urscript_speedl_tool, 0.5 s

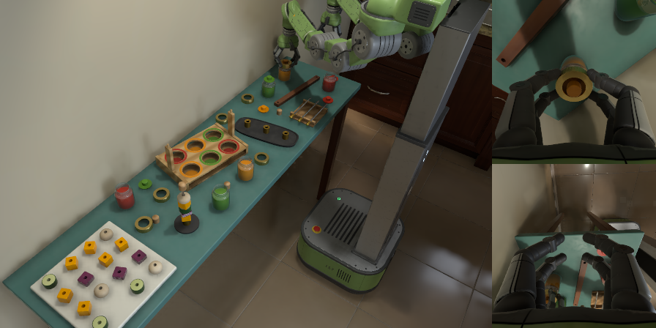R 421 991 1866, 0 100 1, 81 0 -58, 26, tips 18 -21 147, 18 21 146, -18 21 146, -18 -21 146. L 215 1041 1736, 0 100 0, -99 0 -12, 36, tips 19 25 145, 18 -26 145, -18 -29 146, -18 29 145. Base. Camera 1131, 2 70 71, 100 -3 0

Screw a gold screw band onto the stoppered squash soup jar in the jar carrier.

speedl(in_tool([0.000, -0.001, 0.000, 0.00, 0.00, 0.00]), a=5) # right
rq_move(201) # right
set_thumb([0.000, 0.000, 0.000]) # right
set_index([0.000, 0.000, 0.000]) # right
set_middle([0.000, 0.000, 0.000]) # right
set_ring([0.000, 0.000, 0.000]) # right
speedl(in_tool([-0.001, 0.000, 0.002, 0.00, 0.00, 2.08]), a=5) # left
rq_move(213) # left
set_thumb([0.000, 0.000, 0.000]) # left
set_index([0.000, 0.000, 0.000]) # left
set_middle([0.000, 0.000, 0.000]) # left
set_ring([0.000, 0.000, 0.000]) # left
set_base([0.000, 0.000, 0.000])
